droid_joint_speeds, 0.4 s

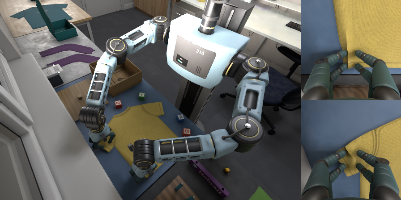R joints 89 8 -110 46 -77 75 44, 598 -90 16, 0 0 -100, -99 12 0, 23, tips 19 -19 131, 19 21 131, -19 21 131, -19 -21 131. L joints 84 25 -97 69 -92 79 -143, 563 139 16, 0 0 -100, -99 12 0, 17, tips 19 17 131, 19 -17 131, -19 -17 131, -19 18 131. Torso joints 598. Base. Camera 690 259 716, -48 -41 -78, -69 73 4

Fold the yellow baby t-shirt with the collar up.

[0.00, 0.00, 0.00, 0.00, 0.00, 0.00, 0.00, 0.90, 0.000, 0.012, 0.000, 0.000, -0.009, 0.000, 0.000, -0.010, 0.000, 0.000, 0.008, 0.000, 0.00, 0.00, 0.00, 0.00, 0.00, 0.00, 0.00, 0.96, 0.000, -0.014, -0.001, 0.000, 0.009, 0.000, 0.000, 0.011, 0.000, 0.000, -0.006, 0.000, 0.000, 0.000, 0.000, 0.000]
